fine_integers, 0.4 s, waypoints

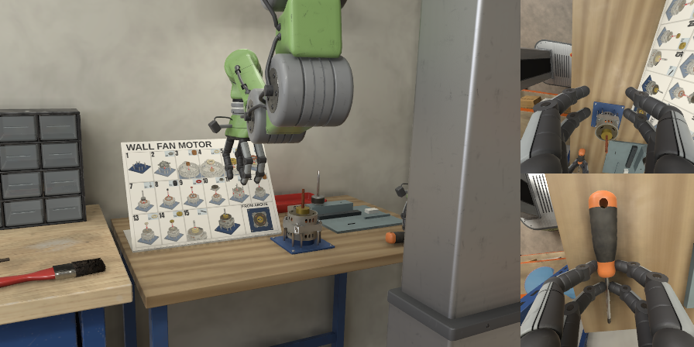R 427 -390 17, 1 7 -100, 100 -9 0, 19, tips 18 -19 146, 18 17 146, -18 8 146, -18 -9 146. L 502 112 206, -1 0 -100, 99 12 -1, 51, tips 18 33 147, 18 -33 147, -18 -33 147, -18 33 147. Base. Camera -519 538 423, 89 -41 -19, -42 -91 1
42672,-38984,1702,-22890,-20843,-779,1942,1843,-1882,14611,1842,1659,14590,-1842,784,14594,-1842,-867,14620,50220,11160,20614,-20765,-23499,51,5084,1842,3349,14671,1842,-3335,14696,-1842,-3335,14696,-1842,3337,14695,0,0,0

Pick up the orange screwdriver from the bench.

42724,-38949,5495,-22611,-21322,-471,454,1842,-482,14119,1842,-326,13813,-1842,-1115,13598,-1842,1174,13569,50223,11164,20614,-20765,-23500,50,5129,1843,3374,14675,1842,-3389,14637,-1842,-3389,14637,-1842,3391,14636,-6,1,0
